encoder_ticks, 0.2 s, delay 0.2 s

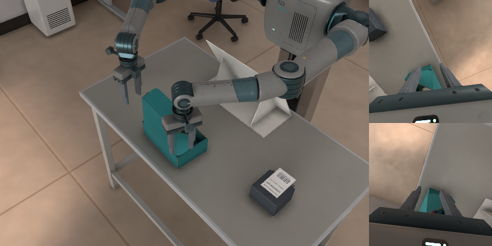R joints 97 34 -104 70 -82 82 -63, 747 -293 193, 2 0 -100, -99 -13 -2, 62. L joints 92 3 -95 43 -86 87 -72, 792 34 193, 3 0 -100, 92 -38 3, 63. Torso joints 757. Base. Camera 1395 643 1285, -48 -47 -75, -71 71 1
3155,2437,868,2845,1113,2980,1334,62,3094,2080,968,2537,1069,3033,1225,63,757,0,0,2048

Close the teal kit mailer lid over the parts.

3154,2434,869,2840,1113,2980,1333,62,3094,2084,968,2543,1068,3032,1228,63,757,0,0,2048
